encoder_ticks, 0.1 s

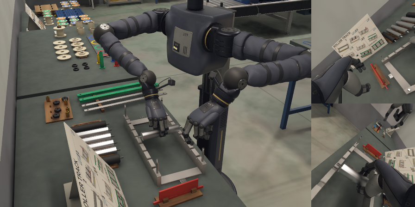R joints 90 0 -114 102 56 -36 46, 370 177 89, 0 0 -100, 25 97 0, 32, tips 15 23 124, 24 70 125, 6 70 125, -10 42 56, -22 42 51. L joints 89 103 -87 116 92 -55 -2, 421 460 235, 0 0 -100, -97 25 0, 43, tips 15 -18 124, 23 -76 125, 6 -75 125, -10 -40 66, -21 -39 60. Torso joints 770. Base. Camera 1006 1072 830, -49 -72 -49, -82 57 -2
3071,2051,746,3205,2686,1642,2572,32,15,23,124,24,70,125,6,70,125,-10,42,56,-22,42,51,3064,3214,1053,3364,3095,1425,2026,43,15,-18,124,23,-76,125,6,-75,125,-10,-40,66,-21,-39,60,770,0,0,2048

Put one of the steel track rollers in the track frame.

3044,2041,727,3192,2640,1651,2593,17,16,32,122,23,66,124,6,67,124,-11,42,56,-22,42,51,3063,3215,1050,3364,3094,1429,2025,43,15,-17,124,23,-76,125,6,-76,125,-10,-40,66,-21,-40,59,772,0,0,2048
